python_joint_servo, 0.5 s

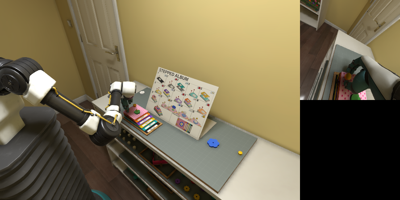R joints -3 41 104 54 -63 -22, 427 -369 886, 0 0 -100, 87 48 0, 27, tips 15 26 124, 24 67 125, 6 68 125, -10 40 66, -22 39 60. Torso joints 440. Base. Camera -468 -675 1558, 82 14 -56, 11 -99 -8
arm.servo_j([-0.045, 0.708, 1.808, 0.941, -1.102, -0.393])
arm.gripper.move(0.027)
arm.move_thumb(0.015, 0.026, 0.124)
arm.move_index(0.024, 0.067, 0.125)
arm.move_middle(0.006, 0.068, 0.125)
arm.move_ring(-0.010, 0.040, 0.066)
arm.move_little(-0.022, 0.039, 0.060)
torso.move(0.440)
base.move(0.000, 0.000, 0.000)

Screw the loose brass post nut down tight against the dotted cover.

arm.servo_j([-0.038, 0.705, 1.794, 0.947, -1.098, -0.399])
arm.gripper.move(0.018)
arm.move_thumb(0.015, 0.030, 0.124)
arm.move_index(0.024, 0.062, 0.125)
arm.move_middle(0.006, 0.064, 0.125)
arm.move_little(-0.021, 0.039, 0.060)
